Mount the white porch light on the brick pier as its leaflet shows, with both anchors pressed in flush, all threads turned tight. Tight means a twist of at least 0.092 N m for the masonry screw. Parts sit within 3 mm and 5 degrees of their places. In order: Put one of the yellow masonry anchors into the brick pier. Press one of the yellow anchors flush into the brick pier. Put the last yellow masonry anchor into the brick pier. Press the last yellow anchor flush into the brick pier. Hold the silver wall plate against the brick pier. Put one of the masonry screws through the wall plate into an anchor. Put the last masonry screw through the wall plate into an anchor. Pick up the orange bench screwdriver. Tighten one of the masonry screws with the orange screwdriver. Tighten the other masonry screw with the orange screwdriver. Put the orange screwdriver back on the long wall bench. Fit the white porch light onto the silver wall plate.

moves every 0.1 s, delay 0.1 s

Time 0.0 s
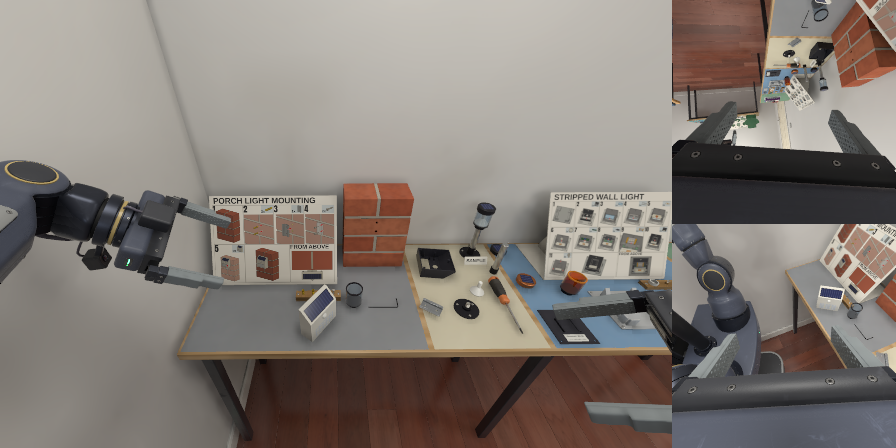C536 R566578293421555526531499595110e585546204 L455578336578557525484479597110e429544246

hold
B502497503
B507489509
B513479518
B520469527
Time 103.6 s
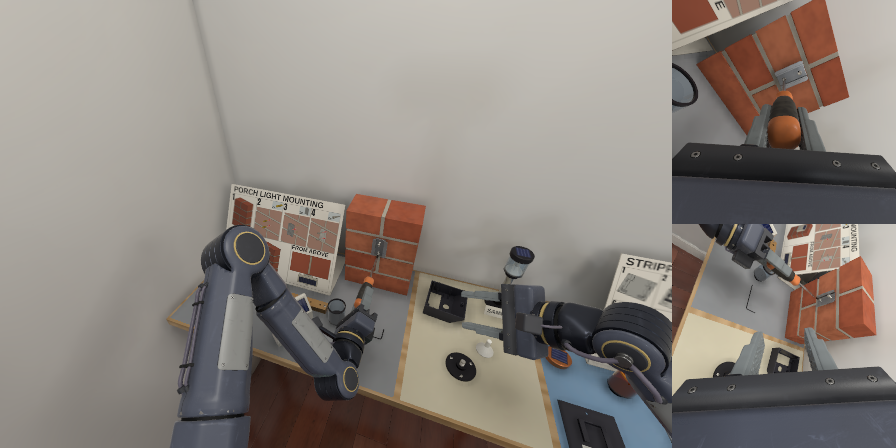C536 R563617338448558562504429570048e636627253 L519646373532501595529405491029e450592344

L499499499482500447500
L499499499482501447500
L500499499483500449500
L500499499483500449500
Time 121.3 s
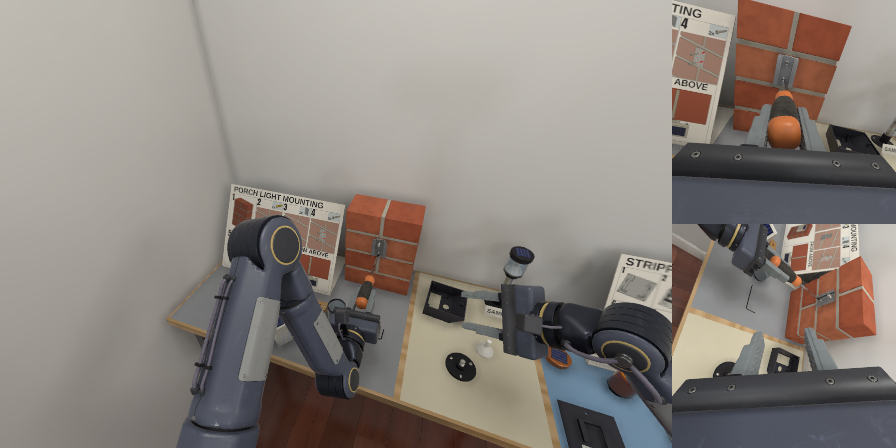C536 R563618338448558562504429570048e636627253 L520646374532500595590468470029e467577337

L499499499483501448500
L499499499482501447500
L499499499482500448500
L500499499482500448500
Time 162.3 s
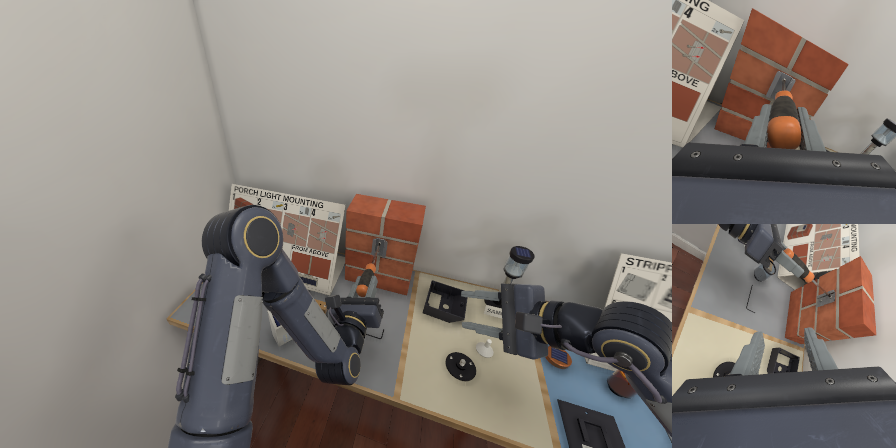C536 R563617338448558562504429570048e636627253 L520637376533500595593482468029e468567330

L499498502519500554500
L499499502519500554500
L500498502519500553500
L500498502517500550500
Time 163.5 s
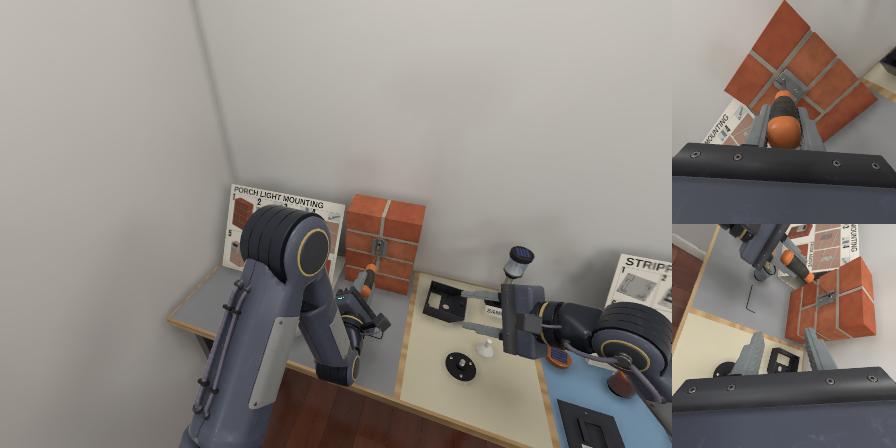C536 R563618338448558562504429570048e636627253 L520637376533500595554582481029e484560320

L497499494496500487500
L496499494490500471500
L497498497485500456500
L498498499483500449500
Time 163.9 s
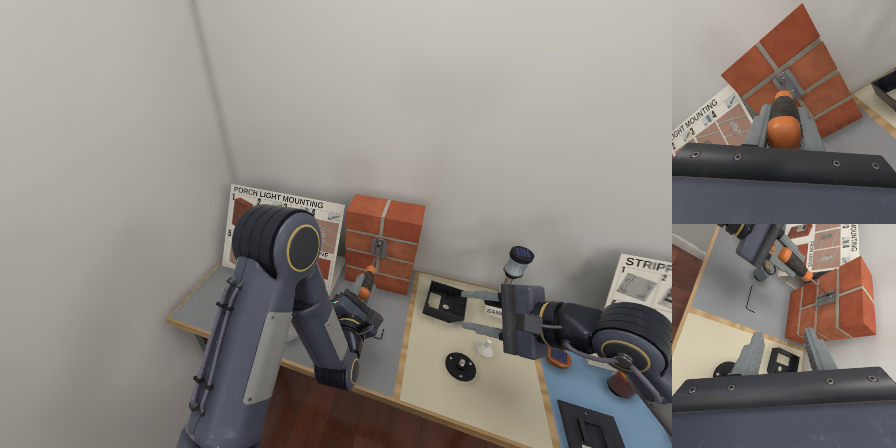C536 R563618338448558562504429570048e636627253 L519637374532500595582549472029e477562323

L499499500483500448500
L499499500482500447500
L499499499482501448500e470515517
L499499499483500448500
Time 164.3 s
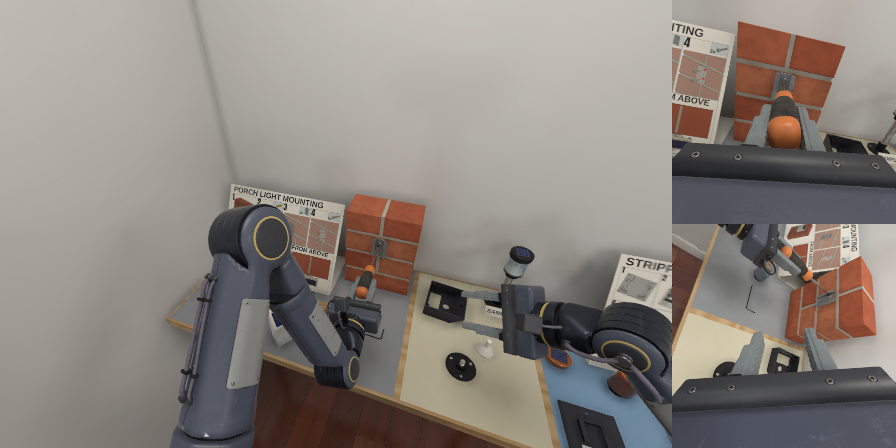C536 R563618338448558562504429570048e636627253 L519637374533501595590469469029e466567330

L499499499482500447500
L499499499483500449500
L499499499483500449500
L500500499482500448500
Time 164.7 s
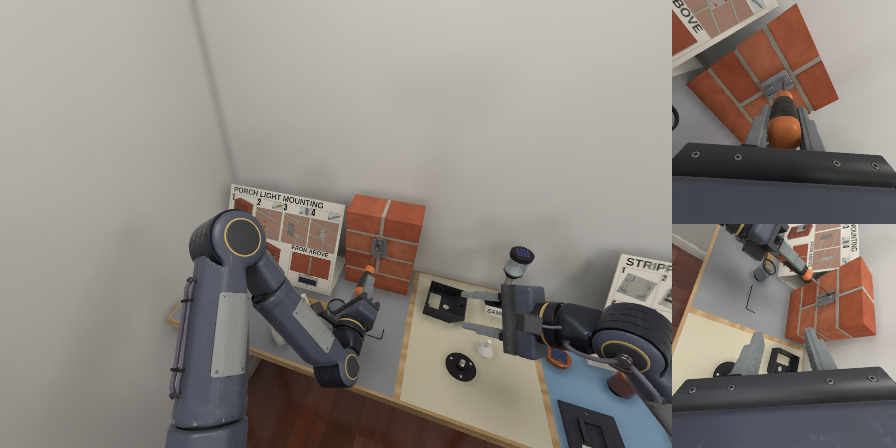C536 R563618338448558562504429570048e636627253 L519637374532501595538409487029e454576336

L499499500483500448500
L499499499483500448500e470534512
L499499499483501449500
L499499499483500448500
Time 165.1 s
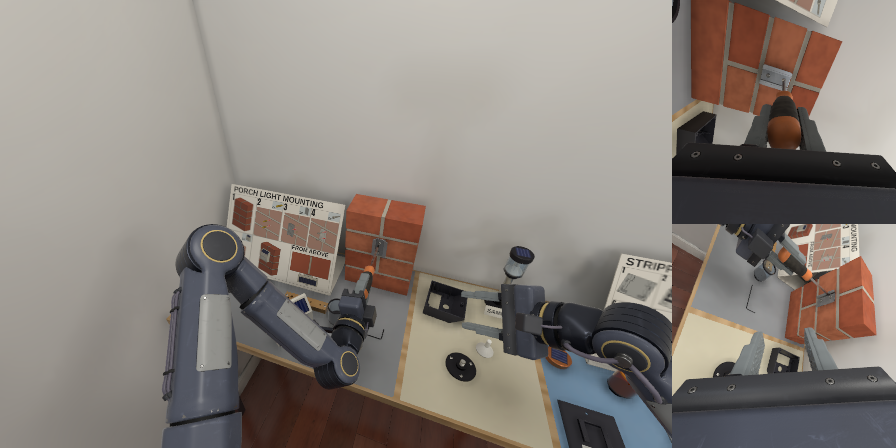C536 R563617338448558562504429570048e636627253 L519637374533501595461409514029e441590341

L500499499483500448500
L500500499482500447500
L499500499483500448500
L499499499483500449500
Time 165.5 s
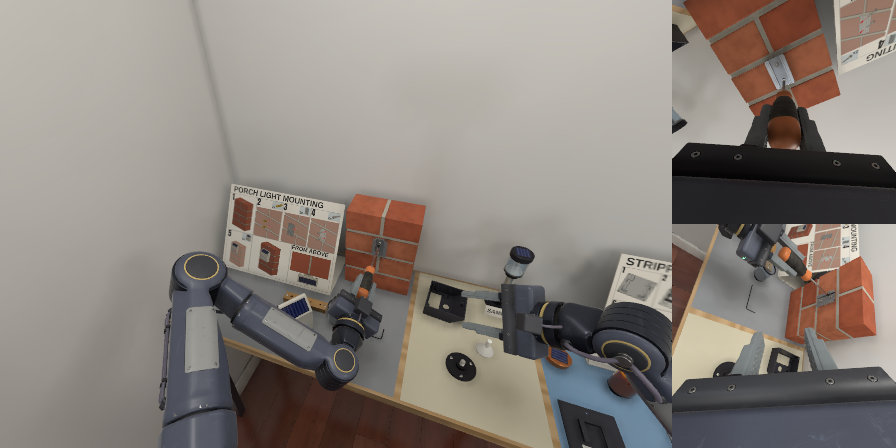C536 R563617338448558562504429570048e636627253 L519637374533501595410469531029e431610343

L500499499482500448500
L500499499483500448500
L499499499484500451500
L500499500488500463500
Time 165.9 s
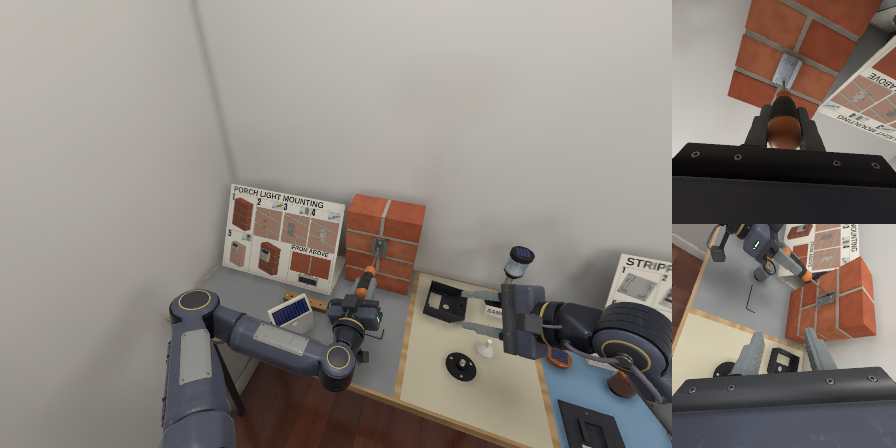C536 R563617338448558562504429570048e636627253 L519637374533501594418549528029e425636340

L500499501493500477500
L502499504497500489500
L502499506
L502499504502500505500
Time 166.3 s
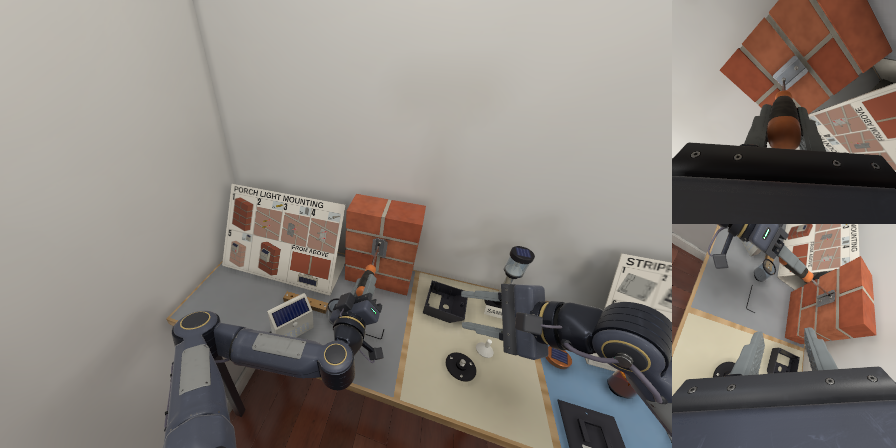C536 R563617338448558562504429570048e636627253 L520637376533500594430568524029e425643338

L500499502504500510500
L500499502506500515500
L500499502507500520500
L501499502511500532500e506460509
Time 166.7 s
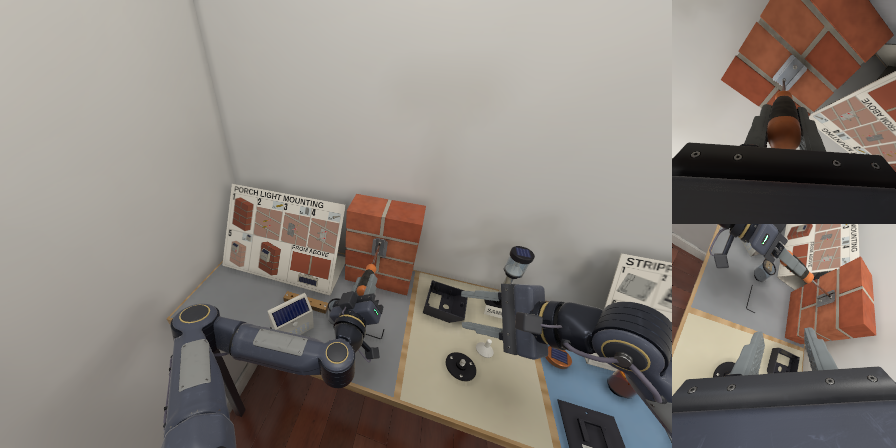C536 R563617338448558562504429570048e636627253 L520637376533501594418550528029e425636340

L500500502516500544500
L500500502518500550500
L500500502517500549500
L500499502517500550500
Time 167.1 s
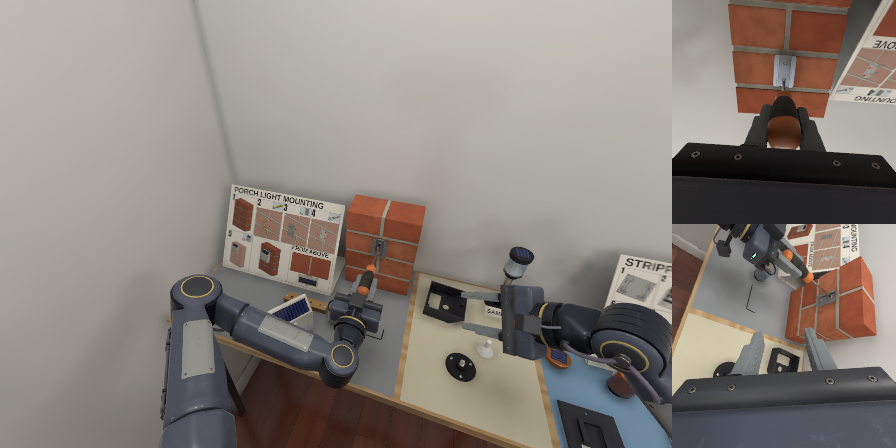C536 R563618338448558562504429570048e636628253 L520637376532500595407480532029e430614344

L500499502518501551500
L500499502518500552500
L500499502517500550500
L499499502517500550500
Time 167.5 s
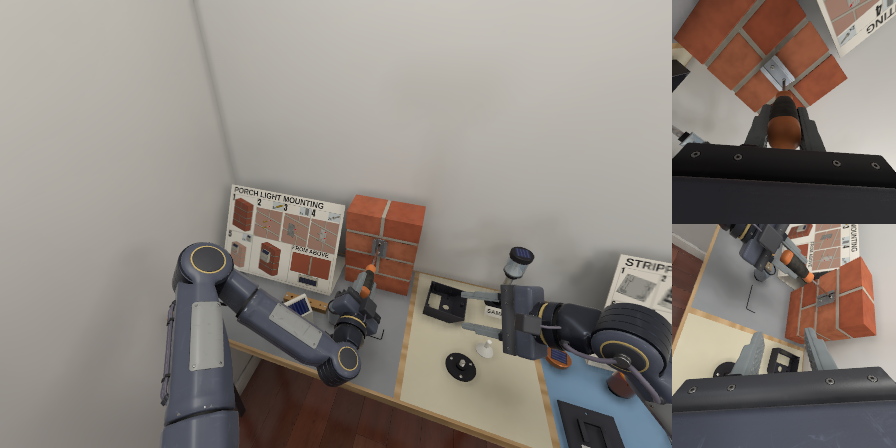C536 R563618338448558562504429570048e636628253 L520637376532500595449416518029e440594343

L499499502518501550500
L499499502518500550500
L500499502518500551500
L500499502518500551500
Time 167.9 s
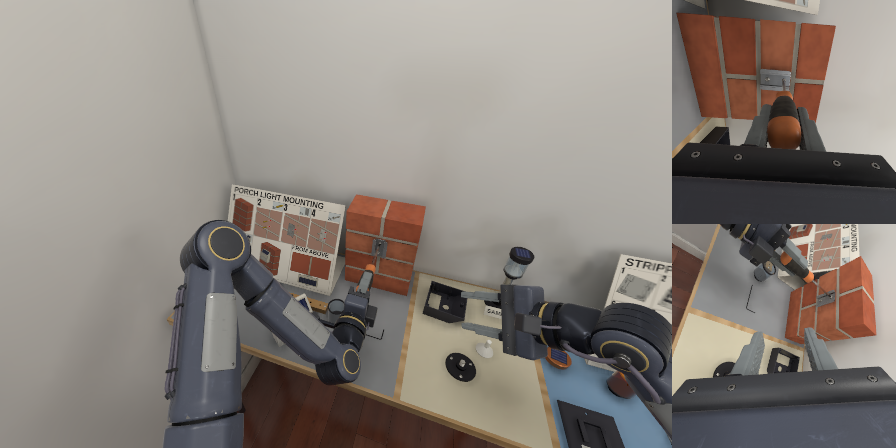C536 R563618338448558562504429570048e636628253 L520637376533500595521403493029e452579338

L499499502517500550500
L499498502517500549500
L499498502517500550500
L500499502518500550500
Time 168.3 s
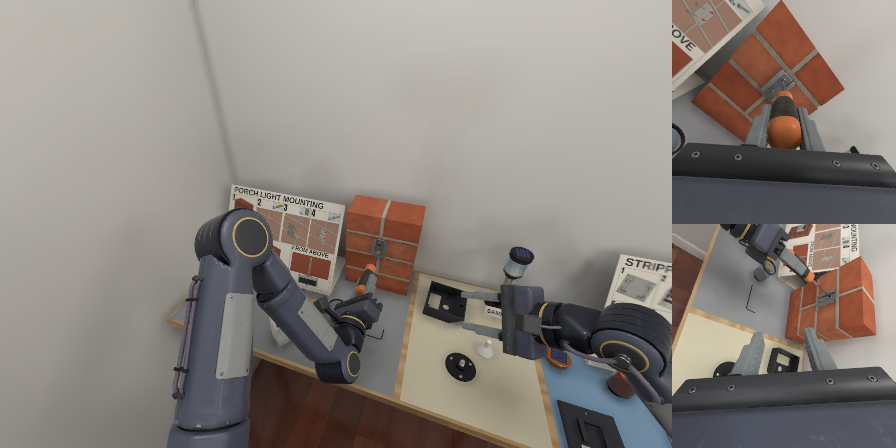C536 R563618338448558562504429570048e636628253 L520637376533500595580447472029e463570333

L500499502517500547500
L499498502511500530500
hold
L499498502502500504500
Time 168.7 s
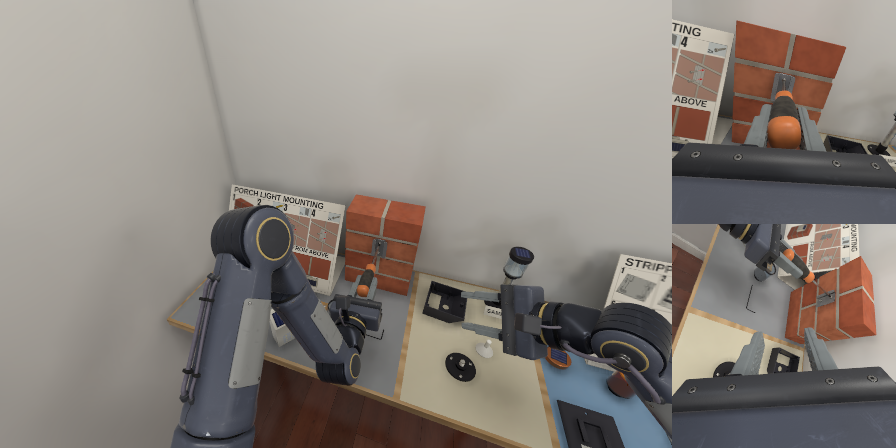C536 R563618338448558562504429570048e636628253 L520637376533500594594489467029e470566329

hold
hold
R480501505 L499498501499500495500
R460502511500499500500 L498498498496500489500
R451503514e488487537 L494498489497501491500
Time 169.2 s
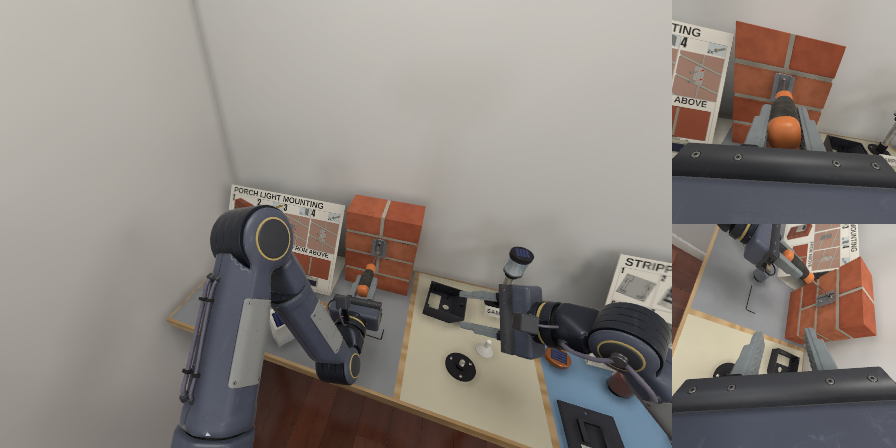C536 R557618340447558562504429570048e634625259 L520637376532500595593484468029e468566329

R453504513500499500500e485490538 L491499479499502496500
R456505514500499501500e484491536 L493498481498507497500
R459507515e482493535 L496497488496512497500
R462509515500499500500e482498532 L497497493494515496500
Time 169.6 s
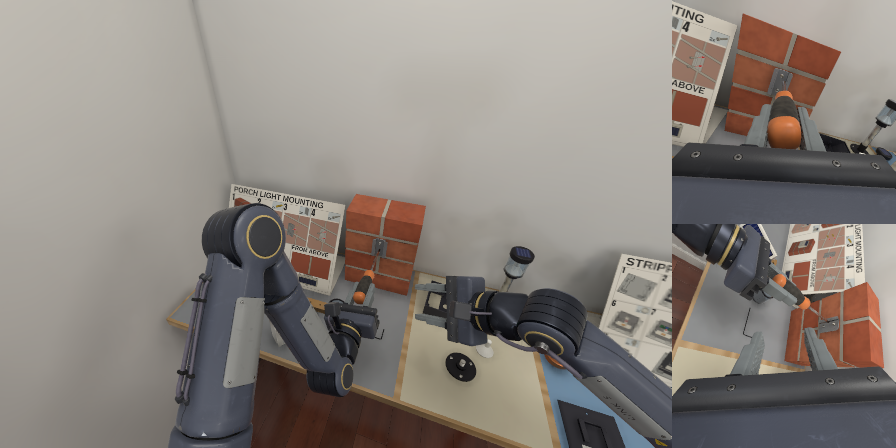C536 R538620346446558561504429571048e627620275 L518636369540502592589475462029e462563327

R468509514e482500528 L498498494494516495500
R481506509e488501518 L498498493494516495500
R494501502e497501505 L498497493494516496500
R500499499 L498496493494516496500
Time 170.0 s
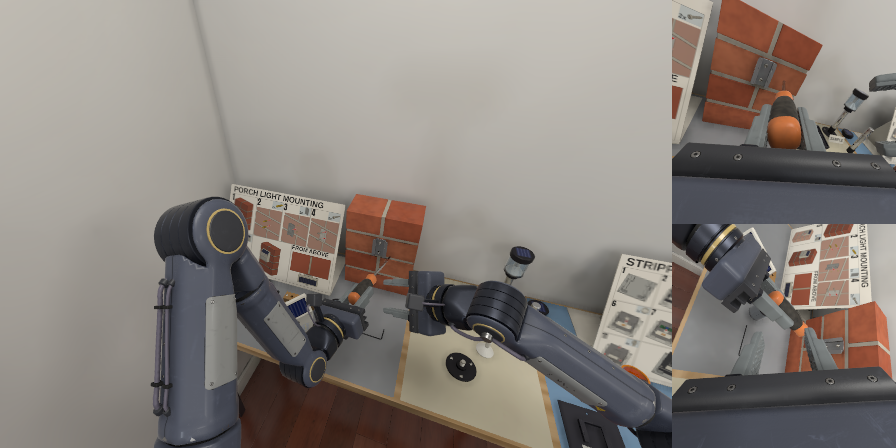C536 R527624351446558560503430571048e622620282 L517636367561507579576465445029e451559322

L498496494494516495500
L498497495494517495500
L497496494494517496500
L496495494494517496500
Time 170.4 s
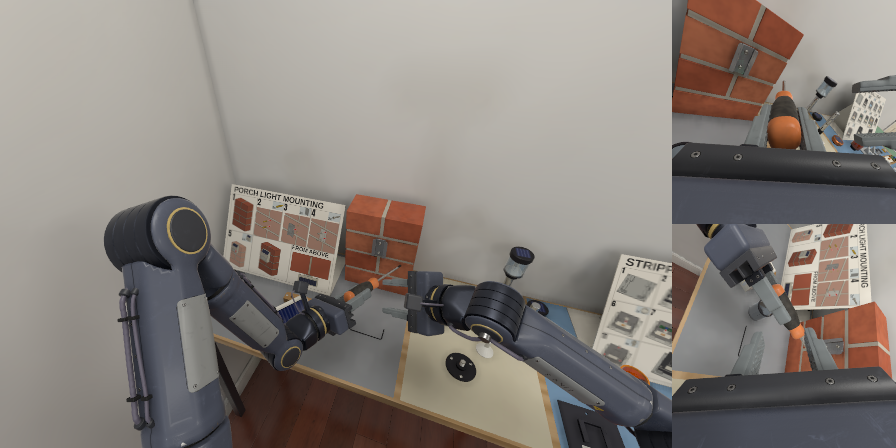C536 R527624351446558560503429571048e622620282 L516635365579508561557454432029e441558318

L497496493494516495500
L497496494494516495500
L497495494494517496500
L497494493493517496500
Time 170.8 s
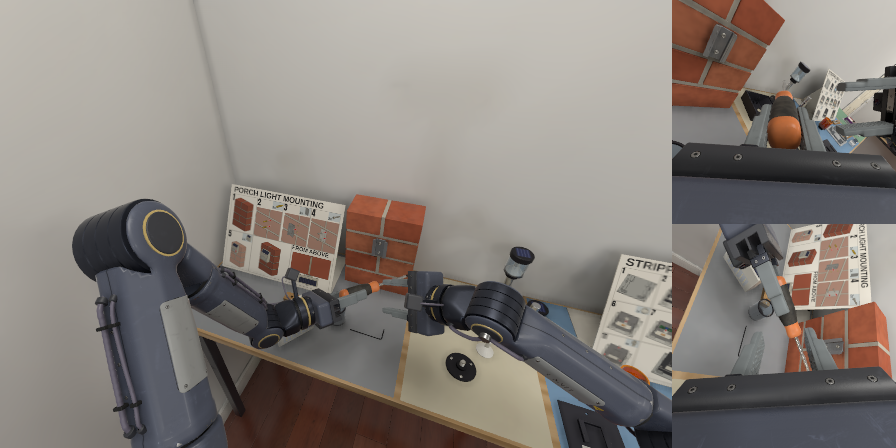C536 R527624351446558560503429571048e622620282 L515634362592508539536444425029e436558317

L497495493493516495500
L497495493494516495500
L497494493494517495500
L497494492494517495500
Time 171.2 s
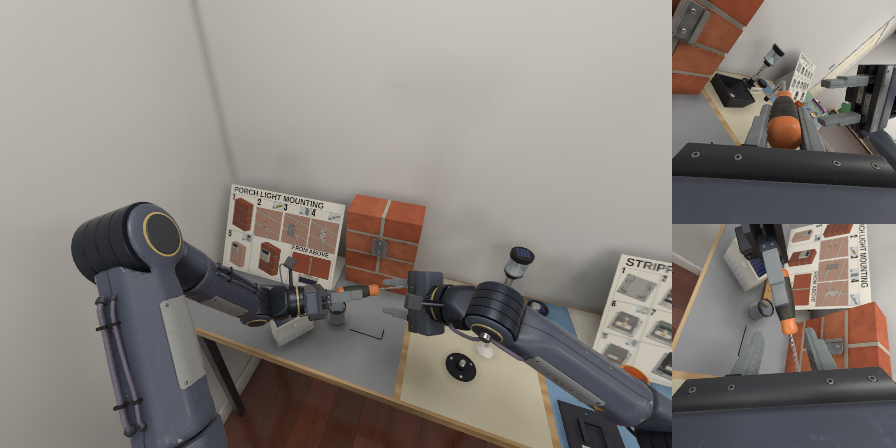C536 R527624351446558560503429571048e622620282 L513632360599504514514435425029e435561319

L497494493494515495500
L498496496496509497500
L500498498
hold
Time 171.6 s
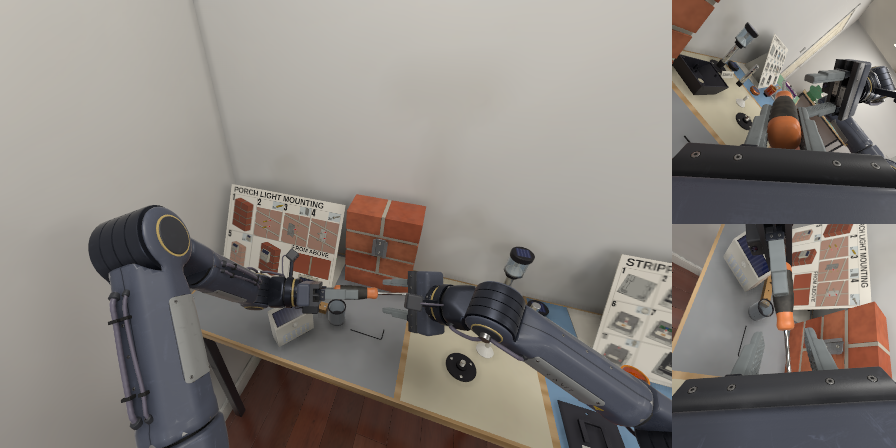C536 R527624351446558560503429571048e622620282 L512630358600500496497430429029e435564322

L500499499500500500500
L500499499
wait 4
L501499499
hold
